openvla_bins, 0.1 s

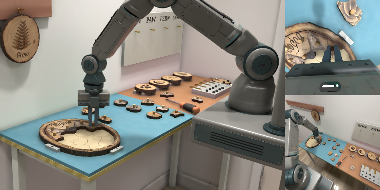R -182 102 1366, -6 95 31, 98 -1 21, 9. Base. Camera 1331, 6 -95 -30

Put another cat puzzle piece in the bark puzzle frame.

128 128 128 127 128 128 66 128 128 128
